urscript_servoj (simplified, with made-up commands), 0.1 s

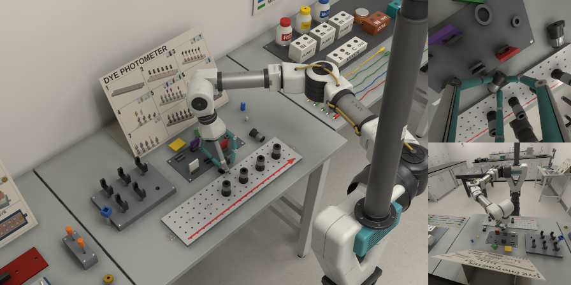R joints 93 21 -93 69 -86 100 19, 564 -64 22, -25 -14 -96, -83 -48 28, 35, tips 0 -25 199, 21 13 199, -20 12 200. Torso joints 269. Base. Camera -278 704 1406, 51 -43 -75, -65 -76 0
servoj([1.6173, 0.3652, -1.6276, 1.2114, -1.5064, 1.7479, 0.3239])
rq_move(204)
set_thumb([0.000, -0.025, 0.199])
set_index([0.021, 0.013, 0.199])
set_middle([-0.020, 0.012, 0.200])
set_torso([0.269])
set_base([0.000, 0.000, 0.0000])

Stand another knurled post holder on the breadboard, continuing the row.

servoj([1.6169, 0.3650, -1.6283, 1.2113, -1.5074, 1.7473, 0.3238])
rq_move(212)
set_thumb([0.000, -0.026, 0.199])
set_index([0.017, 0.010, 0.199])
set_middle([-0.016, 0.009, 0.200])
